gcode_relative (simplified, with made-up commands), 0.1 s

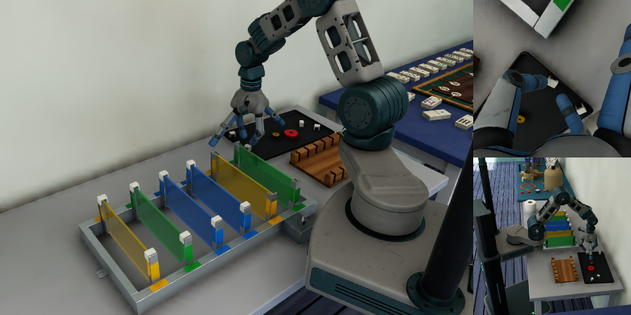R 511 -263 50, 0 1 -100, 89 -46 0, 27, tips 0 -23 157, 124 0 138, 0 23 157, -124 0 138. Base. Camera 1 741 692, 40 -74 -54, -87 -49 2

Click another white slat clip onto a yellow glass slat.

G91 G1 X0.0 Y-0.4 Z-5.1
